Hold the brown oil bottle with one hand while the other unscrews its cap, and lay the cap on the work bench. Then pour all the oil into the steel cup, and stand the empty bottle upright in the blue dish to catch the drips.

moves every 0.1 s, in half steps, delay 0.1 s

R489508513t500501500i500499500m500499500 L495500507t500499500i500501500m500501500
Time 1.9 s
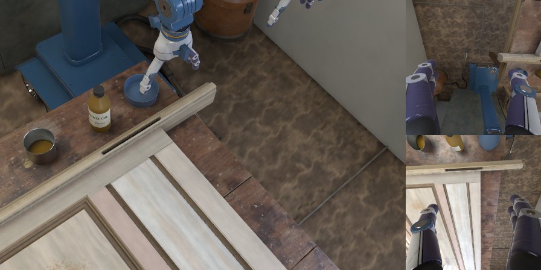C558 R516729428502600498576500565126t500425646i512574647m488574647e460675495 L601741503500600500424500435126t500575645i512426647m488426647e545674569

R485512514502508502500t500512500i500488500m500488500 L492498501496506504500t500488500i500512500m500512500
R483510510500522502500 L481506496491516511500
R474510505498548502500t500511499i500489499m500489499 L466516485482534522500t500489500i500511500m500511500
R462514504496578502500t500507499i500490499m500490499 L449524475470552535500t500493499i500509499m500509499
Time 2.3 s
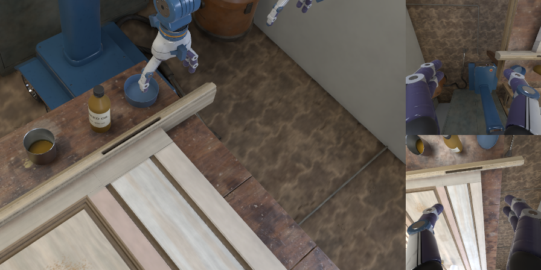C558 R515730428501600497583501556110t500436646i512563647m488563647e459674496 L599742501494600496419493441110t500564646i512437647m488437647e546675569

R452518505496598502500t500506500i500489500m500489500 L436532467458564543500t500494500i500504500m500504500
R448518503494606501500t500506500i500488500m500488500 L428536461448570544500t500495500i500504500m500504500
R450518501492606499500t500506500i500488500m500488500 L423538458442568540500t500499501i500504501m500504501
R448518501492610497500t500507500i500488500m500488500 L419542454434566537500t500486502i500516501m500516501
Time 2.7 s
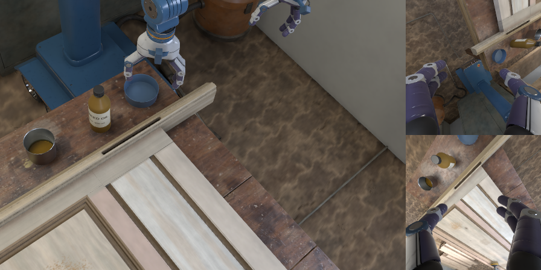C558 R506734428497600495600502491090t500443646i512550647m488550647e454669498 L586748493461589478410458489097t500558646i512443647m488443647e551679568

R448518501493608495500t500508500i500488500m500488500 L414544451427560534500t500497500i500504500m500504500
R446518500493606493500t500509500i500488500m500488500 L410546447423554530500t500481500i500514500m500514500
R444522502495610490500t500509500i500495500m500495500 L406548444420548525500t500506498i500492499m500492499
R444524504495608488500t500509500i500495500m500495500 L406546444422538520500
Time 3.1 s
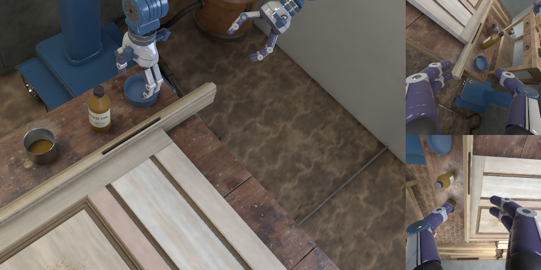C558 R496738428497600492565496424067t500453646i512536647m488536647e447664499 L568757481431562463429449549075t500546647i512454647m488454647e555689564

R445526508497608488500t500509500i500496500m500496500 L404546446423530516500
R447526510501608488500t500503500i500499500m500499500 L406546448425522512500
R447530516503608486500t500510499i500491499m500491499 L413542453432516507500
R448536520504608485500t500505500i500499500m500499500 L425534460444510506500
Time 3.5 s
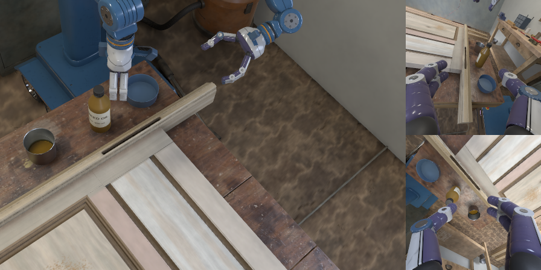C558 R486744429500600493494493400055t500461646i512533647m488533647e437661498 L550766469417532454446479582094t500556645i512445647m488445647e553702555

R453540527507608487500t500505500 L443524472460504504500
R457542533511608487500 L460514486474502503500
R464546540511608491500 L477504496486500499500
R469550548512610495500 L488500503
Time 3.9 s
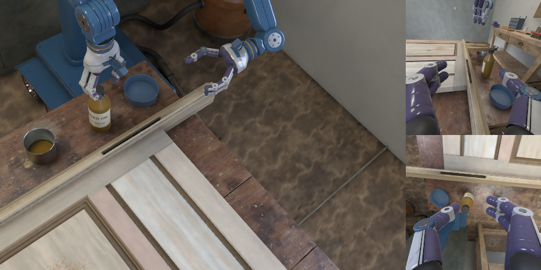C558 R477755435507600497420504440048t500467645i512532647m488532647e422660496 L540771463415518451450500587094t500556645i512445647m488445647e549712549

R475552551510606499500 L492496505498500500500
R480554554508604503500
R479554552507596505500
R481546546505580508500
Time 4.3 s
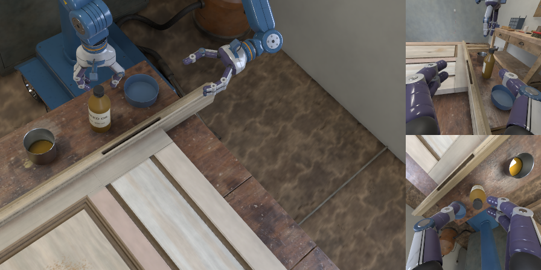C558 R474765445505600499400505500048t500467645i512532647m488532647e419661496 L540771462415518451450500587094t500556645i512445647m488445647e549712549

R484534536503560506500
R486520524501538506500
R492510515500520504500
R493502507500508502500
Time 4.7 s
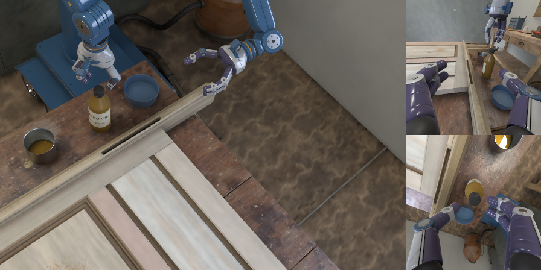C558 R472772451501600499407501537048t500467645i512532647m488532647e421660496 L540771462415518451450500587094t500556645i512445647m488445647e549712549

hold
hold
R494498503
hold
L495498509
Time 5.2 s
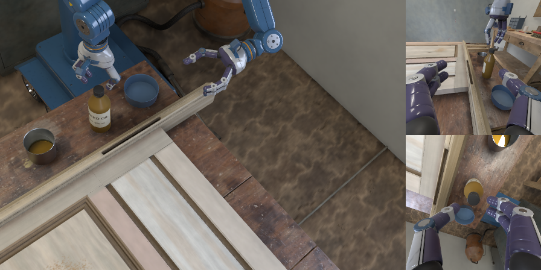C558 R471772451501600499408501538048t500467645i512532647m488532647e421660496 L540771462415518451450500587094t500556645i512445647m488445647e549712549

R492498505 L495496509
R490498505 L493496509
hold
hold
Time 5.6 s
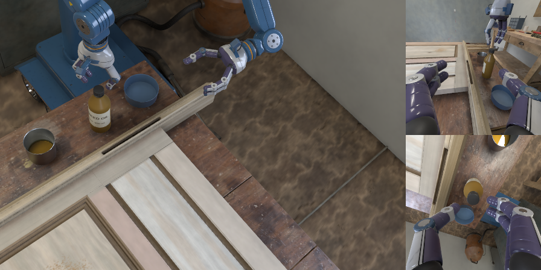C558 R471772451501600499408501538048t500467645i512532647m488532647e421660496 L540771463415518451450500587094t500556645i512445647m488445647e549712549

hold
R496510500t500501500i500499500m500499500
R496526500500498500500t500505499i500496499m500496499
R494540503500496500500t500501500i500499500m500499500
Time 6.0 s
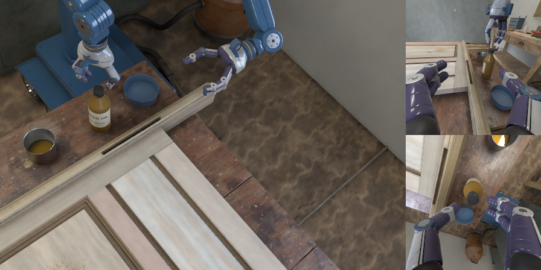C558 R471773451501600499408501538048t500467645i512532647m488532647e421661496 L540771463415518451450500587094t500556645i512445647m488445647e549712549

R494544503500496502500t500509498i500493499m500493499
R494534503500496502500t500500501i500500501m500500501
R496520500t500508498i500494499m500494499
R494508503t500497501i500502501m500502501
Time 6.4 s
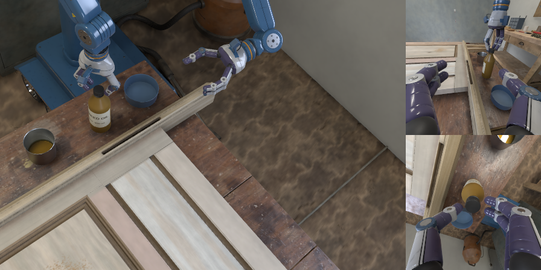C558 R471781451500600500406500535038t500473645i512527646m488527646e425664492 L540771463415518451450500587094t500556645i512445647m488445647e549712549

Ri500501500m500501500
hold
Rt500504500i500495500m500495500
Rt500505500i500495500m500495500
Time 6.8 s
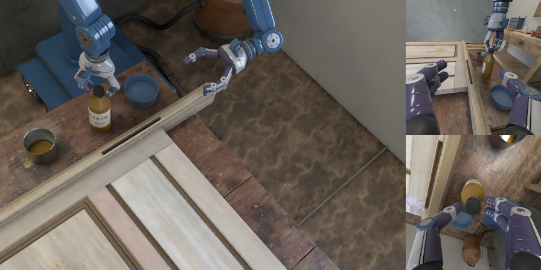C558 R471782451500600500406500535041t500471645i512528647m488528647e426664491 L540771463415518451450500587094t500556645i512445647m488445647e549712549

Ri500495500m500495500
Rt500505500i500495500m500495500
Rt500505500i500495500m500495500
Ri500495500m500495500
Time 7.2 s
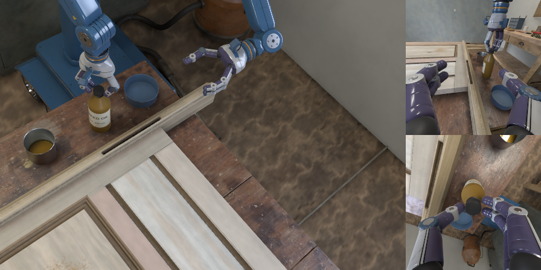C558 R471782451500600500406500535030t500476645i512523647m488523647e426664491 L540771463415518451450500587094t500556645i512445647m488445647e549712549

Rt500505500i500495500m500495500
Rt500499500i500495500m500499500
Rt500501500i500499500m500499500
Rt500515494i500490496m500489496
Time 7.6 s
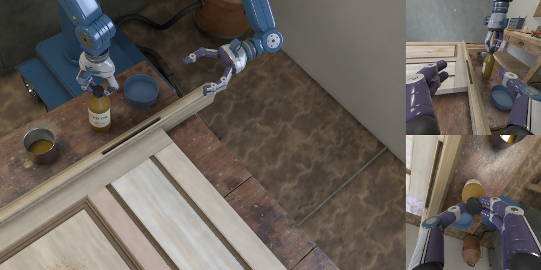C558 R472782451500600500406500535023t500479646i512518647m488520647e426664492 L540771463415518451450500587094t500556645i512445647m488445647e549712549

Rt500529487i500481492m500479492
Ri500481492m500479492
Ri500480492m500479492
Rt500526487i500479491m500479491 L495496507
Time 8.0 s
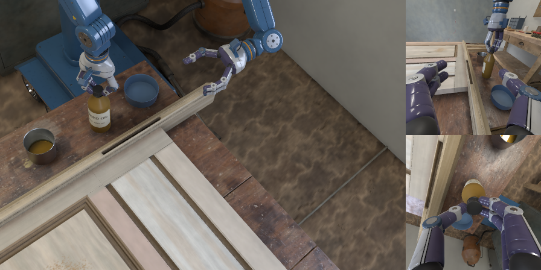C558 R471782451500600500406500535019t500481645i512517646m488518646e426664491 L540771463415518451450500587094t500556645i512445647m488445647e549712549

hold
Rt500527486i500478490m500478490
Rt500528486
Rt500528485i500477490m500477490
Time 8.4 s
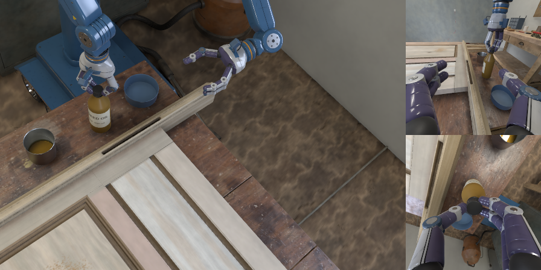C558 R471782451500600500406500535019t500481645i512517646m488518646e426664491 L540771463415518451450500587094t500556645i512445647m488445647e549712549

Rt500529485
Ri500476489m500476489
Rt500530484
Rt500524489i500481492m500481492
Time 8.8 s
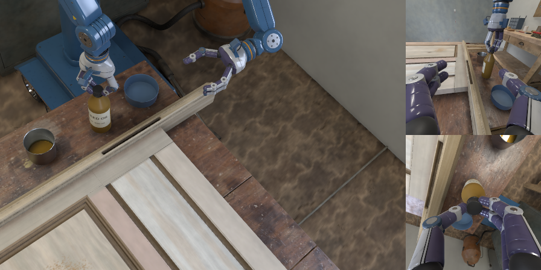C558 R471782451500600500406500535019t500482645i512517646m488518646e426664491 L540771463415518451450500587094t500556645i512445647m488445647e549712549

Rt500508497i500493498m500493498
Rt500499500i500501500m500501500
Rt500497500i500503500m500503500
Rt500496500i500505500m500505500
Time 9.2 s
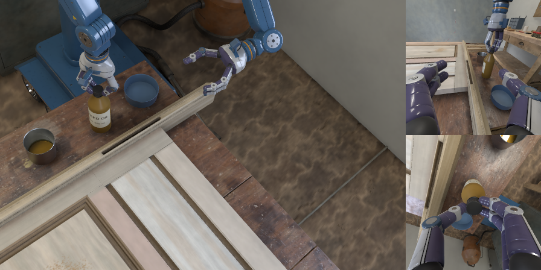C558 R471782451500600500406500535021t500480645i512518647m488519647e426664491 L540771463415518451450500587094t500556645i512445647m488445647e549712549

Rt500493500i500508500m500507500
Rt500493500
Rt500496500i500504500
Rt500499500m500501500
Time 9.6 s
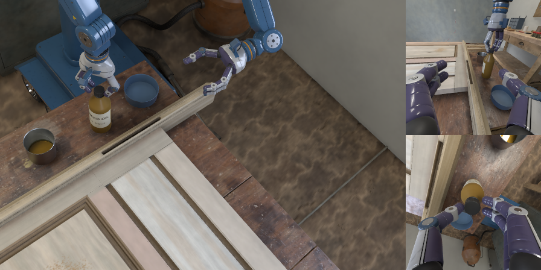C558 R471782451500600500406500535035t500473645i512525647m488525647e426664491 L540771463415518451450500587094t500556645i512445647m488445647e549712549

R494498501t500501500
hold
hold
Rt500504500i500495500m500495500
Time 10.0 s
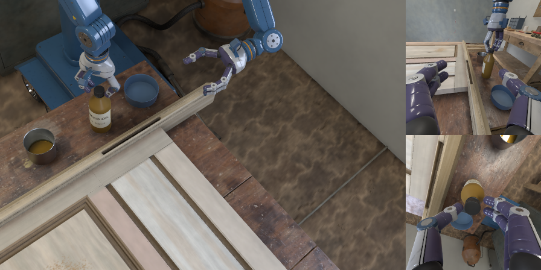C558 R472782451500600500406500535037t500473645i512526647m488526647e426664491 L540771463415518451450500587094t500556645i512445647m488445647e549712549

Rt500504500
Rt500504500i500495500m500495500
Rt500504500i500495500m500495500
Rt500504500i500495500m500495500
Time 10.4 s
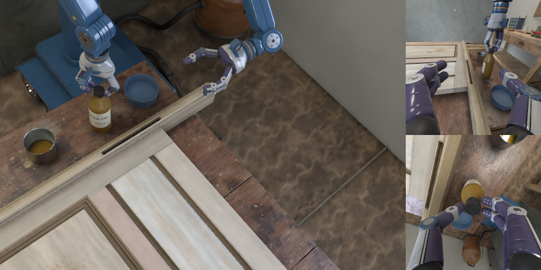C558 R472782451500600500406500535029t500476645i512522647m488522647e426664491 L540771463415518451450500587094t500556645i512445647m488445647e549712549

Rt500504500i500495500m500495500
Rt500499500i500495500m500499500
Rt500506498i500496498m500495498
Rt500521491i500486494m500484494
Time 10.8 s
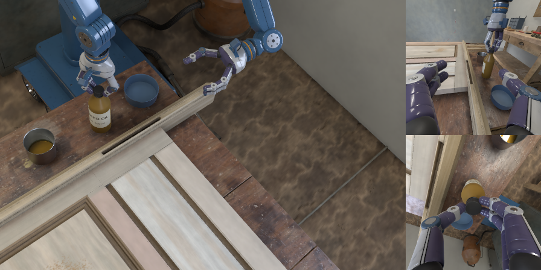C558 R472782451500600500406500535023t500478646i512518647m488519647e426664491 L540771463415518451450500587094t500556645i512445647m488445647e549712549

Rt500533483i500478489m500476489
Rt500526488i500481492m500480492
hold
Ri500480492m500480492
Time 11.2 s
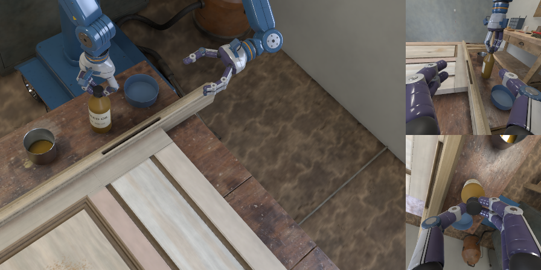C558 R472782451500600500406500535019t500481644i512517646m488517646e426664491 L540771463415518451450500587094t500556645i512445647m488445647e549712549

Rt500525488m500479491
Rt500526487i500479491
hold
Rt500527486i500478490m500477490
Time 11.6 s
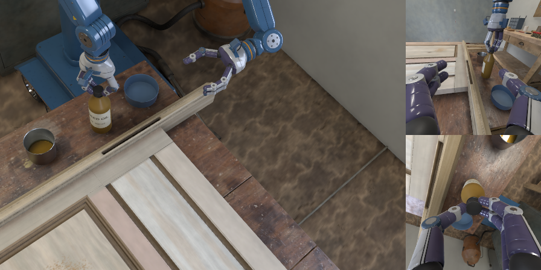C558 R472782451500600500406500535019t500481644i512517646m488517646e426664491 L540771463415518451450500587094t500556645i512445647m488445647e549712549

Rt500521491i500483493m500482493
Rt500507497i500494498m500494498
Rt500499500i500501500m500501500
Rt500497500i500503500m500503500
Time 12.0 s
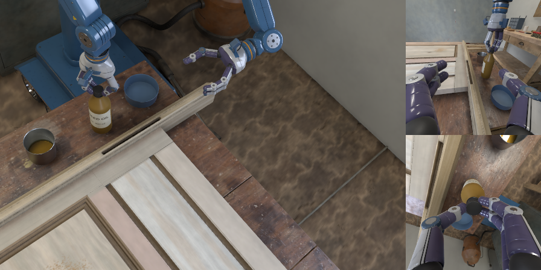C558 R472782451500600500406500535021t500480644i512517646m488518646e426664491 L540771463415518451450500587094t500556645i512445647m488445647e549712549

Rt500496500i500505500m500505500
Rt500494500i500508500m500508500
Rt500494501m500506500
hold
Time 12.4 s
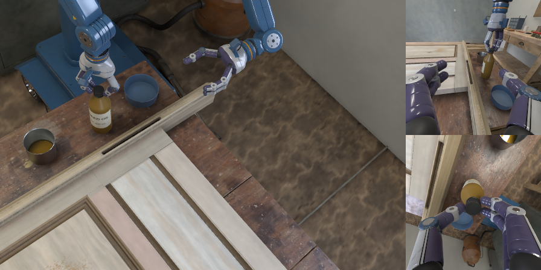C558 R472782451500600500406500535030t500475645i512522646m488523646e426664491 L540771463415518451450500587094t500556645i512445647m488445647e549712549

R492498501m500501500
hold
hold
R494498501
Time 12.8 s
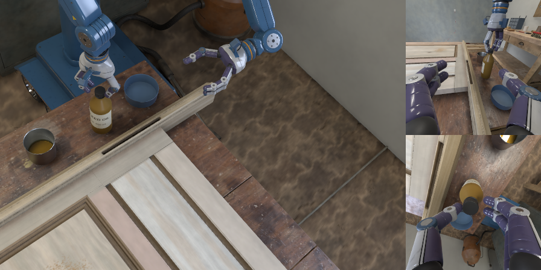C558 R471782451500600500406500535038t500471646i512526646m488526646e425664491 L540771463415518451450500587094t500556645i512445647m488445647e549712549

Rt500505500i500495500m500495500
hold
Rt500505500m500495500
Rt500505500i500496500m500495500
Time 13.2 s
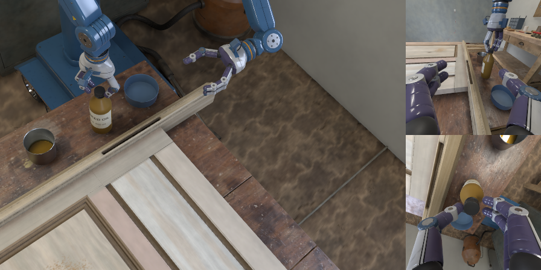C558 R471782451500600500406500535032t500474646i512523646m488523647e426664491 L540771463415518451450500587094t500556645i512445647m488445647e549712549

Rt500505500i500496500m500495500
Rt500505500i500496500m500495500
Rt500500499i500496500m500499500
Rt500500499i500495500m500500499
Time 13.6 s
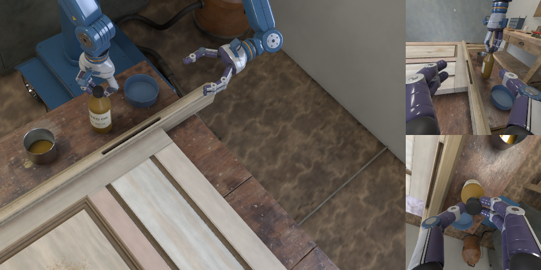C558 R471782451500600500406500535024t500479646i512519646m488519647e426664491 L540771463415518451450500587094t500556645i512445647m488445647e549712549

Rt500509497i500496498m500494498
Rt500524491i500486495m500483494
Rt500529487i500482492m500479492
Ri500481492
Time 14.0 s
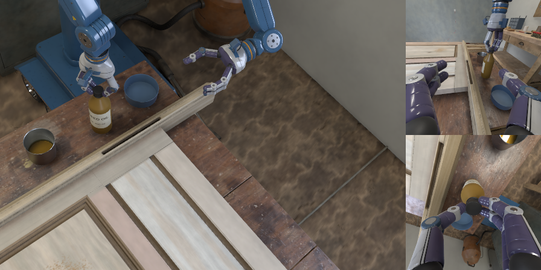C558 R471782451500600500406500535021t500480645i512517646m488518646e426664491 L540771463415518451450500587094t500556645i512445647m488445647e549712549

Rm500478492
Rt500525488m500478491
hold
hold
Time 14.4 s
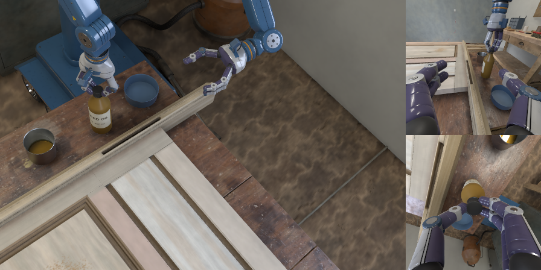C558 R471782451500600500406500535019t500481645i512517646m488518646e426665491 L540771463415518451450500587094t500556645i512445647m488445647e549712549

R492488503
R492476503500502500500t500526487i500480491
R494456503500506500500
R496438502498510500500t500527487i500479491m500477490
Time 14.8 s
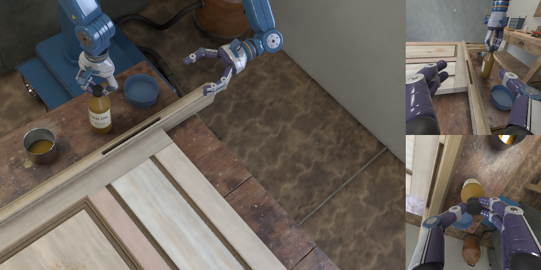C558 R471781451500600500406500535019t500481645i512517646m488518646e425664492 L540771463415518451450500587094t500556645i512445647m488445647e549712549

R500422504500512500500t500529485i500477490m500475489
R510416503500514500500t500532482i500475488m500473487
R532426503500518500500t500534480i500473487m500471486
R555442502500522500500
